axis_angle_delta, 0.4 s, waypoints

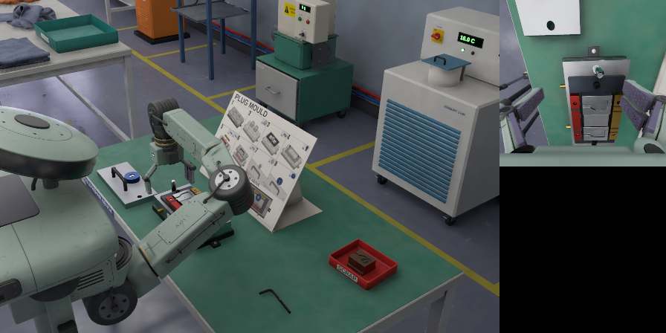R 559 359 91, -1 -1 -100, 100 -3 -1, 120. Base. Camera -31 -950 984, 48 72 -50, 83 -56 0

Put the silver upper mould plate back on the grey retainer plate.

position: -4.5 16.3 0.0; rotation: 0.31 -0.20 0.93 1.1
base: 0.0 0.0 0.0
